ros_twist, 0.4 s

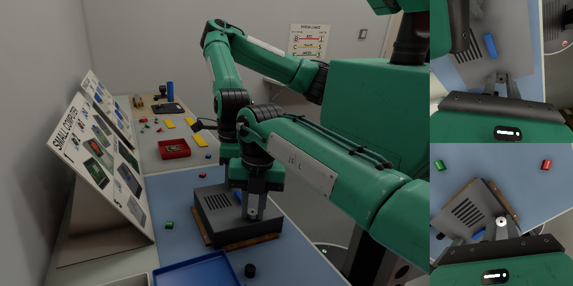R 495 -73 68, 0 1 -100, -45 -89 -1, 22. L 497 63 67, 0 0 -100, -89 45 0, 23. Base. Camera 735 456 430, -32 -86 -40, -94 34 1

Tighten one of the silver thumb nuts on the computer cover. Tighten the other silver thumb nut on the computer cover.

right_twist: {linear: {x: -0.001, y: -0.001, z: 0.000}, angular: {x: 0.00, y: 0.01, z: -1.92}}
right_gripper: {position: 0.000}
left_twist: {linear: {x: 0.001, y: 0.000, z: -0.001}, angular: {x: 0.00, y: 0.00, z: -1.91}}
left_gripper: {position: 0.000}
cmd_vel: {linear: {x: 0.000, y: 0.000}, angular: {z: 0.000}}
